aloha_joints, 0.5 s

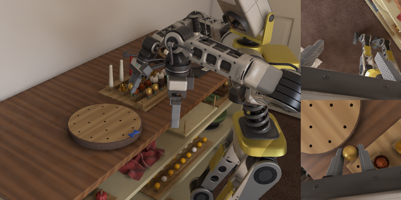R joints 74 70 -87 117 -110 59 25, 449 -254 111, 37 19 -91, 45 -89 -1, 30. L joints 7 115 19 119 125 -99 35, 296 342 356, 0 0 -100, 0 -100 0, 110. Torso joints 422. Base. Camera 358 1282 914, 0 -87 -49, -100 -2 3
[0.115, 2.009, 0.337, 2.077, 2.180, -1.722, 0.605, 1.00, 1.291, 1.216, -1.514, 2.050, -1.928, 1.034, 0.442, 0.27, 0.422, 0.000, 0.000, 0.000]

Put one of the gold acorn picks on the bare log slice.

[0.115, 2.009, 0.337, 2.077, 2.179, -1.722, 0.604, 1.00, 1.355, 0.799, -1.503, 1.591, -1.870, 1.074, 0.366, 0.18, 0.423, 0.000, 0.000, 0.000]
